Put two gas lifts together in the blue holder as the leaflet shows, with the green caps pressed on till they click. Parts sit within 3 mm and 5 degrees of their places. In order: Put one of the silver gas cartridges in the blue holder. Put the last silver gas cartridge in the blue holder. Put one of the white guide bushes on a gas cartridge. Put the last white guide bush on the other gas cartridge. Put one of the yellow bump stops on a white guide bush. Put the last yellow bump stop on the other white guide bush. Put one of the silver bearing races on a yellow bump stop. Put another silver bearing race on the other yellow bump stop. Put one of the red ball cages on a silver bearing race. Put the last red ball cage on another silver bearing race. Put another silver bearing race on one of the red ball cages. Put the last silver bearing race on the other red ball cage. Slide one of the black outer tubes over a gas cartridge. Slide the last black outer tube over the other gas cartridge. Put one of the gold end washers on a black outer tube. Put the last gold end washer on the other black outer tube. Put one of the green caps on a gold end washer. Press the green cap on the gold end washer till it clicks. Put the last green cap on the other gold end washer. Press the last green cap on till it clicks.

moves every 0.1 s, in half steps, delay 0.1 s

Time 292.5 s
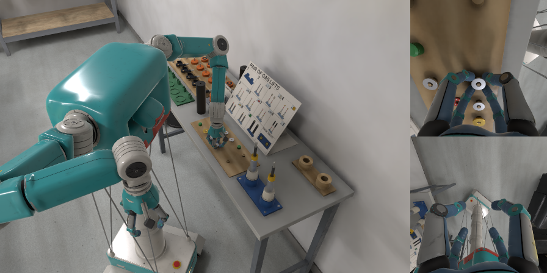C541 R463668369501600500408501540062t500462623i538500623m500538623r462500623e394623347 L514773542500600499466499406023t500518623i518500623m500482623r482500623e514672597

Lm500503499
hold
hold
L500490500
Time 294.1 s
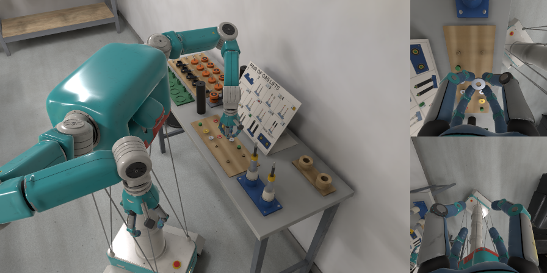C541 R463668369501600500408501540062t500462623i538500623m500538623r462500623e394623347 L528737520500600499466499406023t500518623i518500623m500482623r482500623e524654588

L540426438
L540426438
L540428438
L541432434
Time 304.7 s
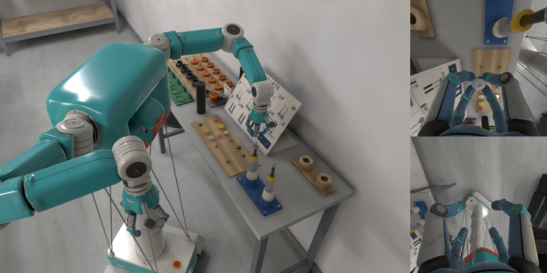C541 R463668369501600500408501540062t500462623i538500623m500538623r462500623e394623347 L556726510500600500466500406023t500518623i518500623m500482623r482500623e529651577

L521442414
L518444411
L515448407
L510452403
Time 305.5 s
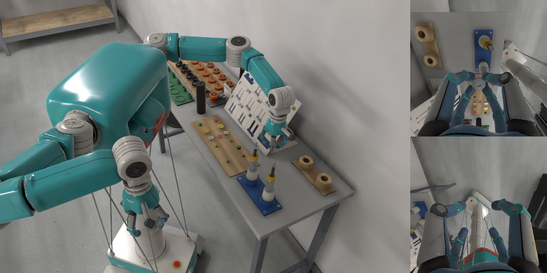C541 R463668369501600500408501540062t500462623i538500623m500538623r462500623e394623347 L562707469499600499466499406023t500518623i518500623m500482623r482500623e532646538

L501502439499500497500
L499504461
L499502480r504501498
L500500494
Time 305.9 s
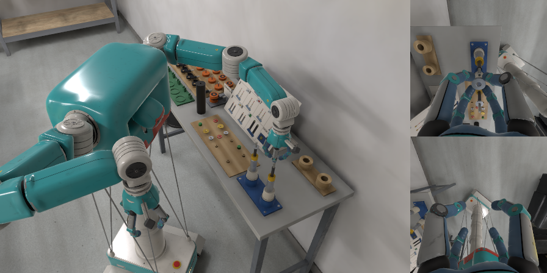C541 R463668369501600500408501540062t500462623i538500623m500538623r462500623e394623347 L562708457500600499466499406023t500518623i518500623m500482623r482500623e528648522

L499498497
hold
hold
hold
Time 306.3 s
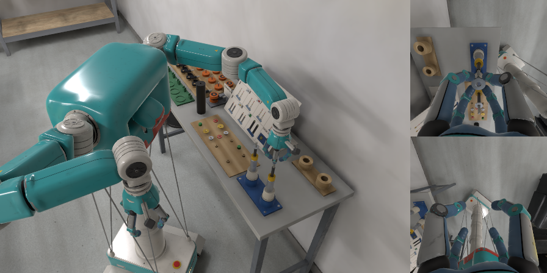C541 R463668369501600500408501540062t500462623i538500623m500538623r462500623e394623347 L562708456500600499466499406023t500518623i518500623m500482623r482500623e527648520

hold
L499512502
L497526501
L497528501r502501499
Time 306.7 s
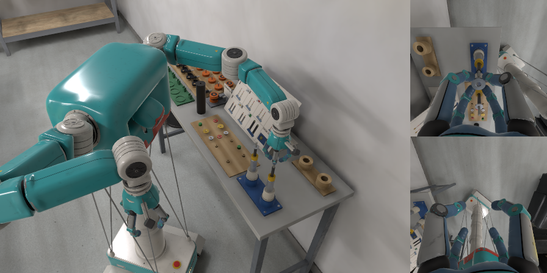C541 R463668369501600500408501540062t500462623i538500623m500538623r462500623e394623347 L562711457500600499466499406023t500518623i518500623m500482623r482500623e527649521

L497524501
L497526501
L497530501
L498526499
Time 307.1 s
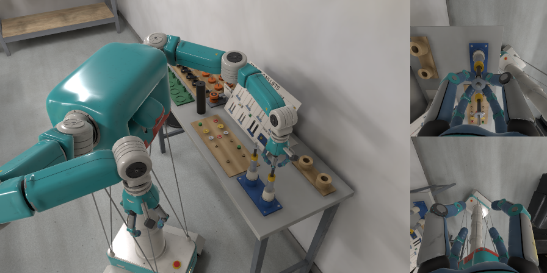C541 R463668369501600500408501540062t500462623i538500623m500538623r462500623e394623347 L562717457500600499466499406023t500518623i518500623m500482623r482500623e527652520

L498518499
L499508502
hold
hold
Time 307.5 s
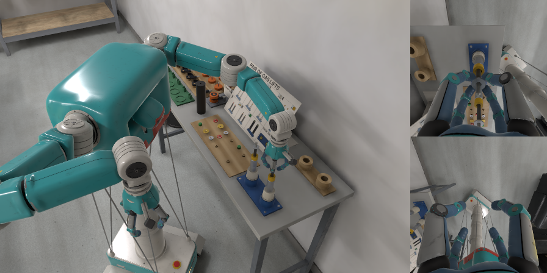C541 R463668369501600500408501540062t500462623i538500623m500538623r462500623e394623347 L562721457500600499466499406023t500518623i518500623m500482623r482500623e527655520

hold
hold
hold
hold
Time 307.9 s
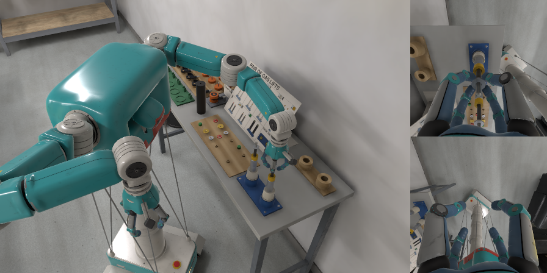C541 R463668369501600500408501540062t500462623i538500623m500538623r462500623e394623347 L562721457500600499466499406023t500518623i518500623m500482623r482500623e527655520

Lt500499500i498500500m500501500r501500500
Lt500499500i499500500m500501500r501500500
Lt500502500i502500500m500498500r498500500
Lt500503500i503500500m500497500r497500500
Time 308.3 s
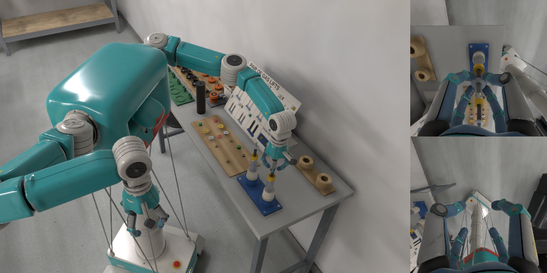C541 R463668369501600500408501540062t500462623i538500623m500538623r462500623e394623347 L562721457500600499466499406023t500518623i518500623m500482623r482500623e527655520

Lt500505500i505500500m500496500r496500500
Li505500500m500495500r496500500
Lt500503500
Lr498500500
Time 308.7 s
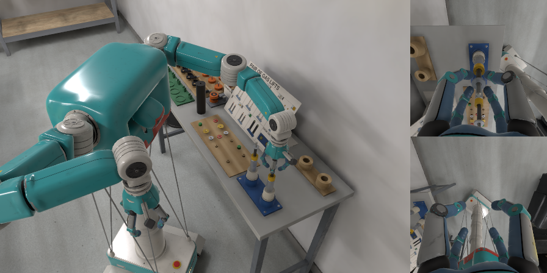C541 R463668369501600500408501540062t500462623i538500623m500538623r462500623e394623347 L562721457500600499466499406032t500523623i523500623m500477623r478500623e527655520

Lt500501500
Lr499500500
L498488499
L498470499
L498458499
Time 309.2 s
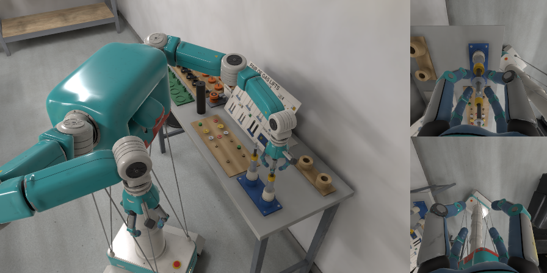C541 R463668369501600500408501540062t500462623i538500623m500538623r462500623e394623347 L562719457500600499466499406035t500524623i524500623m500476623r476500623e527655520

L497458501
L497470501
hold
hold
